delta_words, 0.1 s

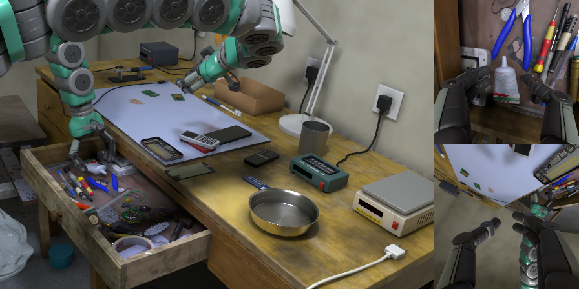R -31 398 1226, -59 58 56, -37 42 -83, 20, tips 0 -19 145, 12 18 146, -12 18 146. L -257 665 1230, 24 97 2, -72 19 -66, 55, tips 0 37 146, 12 -35 147, -12 -35 147. Camera 705, 5 42 91, 99 -12 0

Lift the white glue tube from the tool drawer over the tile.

R right 0 close 1t500500500i500500500m500500500 L left 8 down 11 away 4 tipnear 3 cw 2 tipleft 7 close 1t500500500i500500500m500500500
